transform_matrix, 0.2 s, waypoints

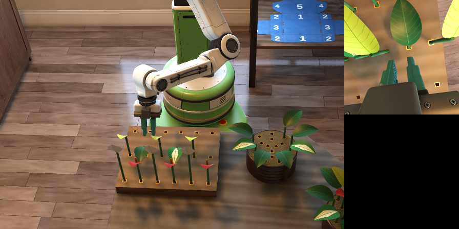R 754 -101 903, 32 -1 -95, -2 -100 0, 22. Base. Camera 2089 247 2351, -70 -13 -71, -11 99 -8
matrix: 0.946 -0.024 0.324 0.754 -0.022 -1.000 -0.009 -0.101 0.324 0.002 -0.946 0.903; gripper: 0.022
base: 0.000 0.000 0.000

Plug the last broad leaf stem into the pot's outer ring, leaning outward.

matrix: 0.937 -0.005 0.350 0.763 -0.005 -1.000 0.000 -0.120 0.350 -0.001 -0.937 0.879
